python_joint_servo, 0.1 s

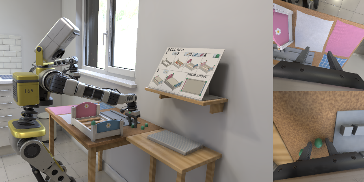R joints 73 14 -84 47 -107 73 -156, 607 -128 17, 14 2 -99, -18 98 0, 45. L joints 109 79 -92 124 -81 99 -133, 348 320 242, 9 0 -100, -1 100 0, 60. Torso joints 366. Base. Camera -316 -1362 547, 60 78 -18, 80 -60 6
right.servo_j([1.276, 0.238, -1.460, 0.819, -1.868, 1.277, -2.728])
right.gripper.move(0.045)
left.servo_j([1.911, 1.378, -1.601, 2.167, -1.407, 1.722, -2.329])
left.gripper.move(0.060)
torso.move(0.366)
base.move(0.000, 0.000, 0.000)

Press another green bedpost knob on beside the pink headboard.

right.servo_j([1.272, 0.236, -1.461, 0.817, -1.870, 1.272, -2.729])
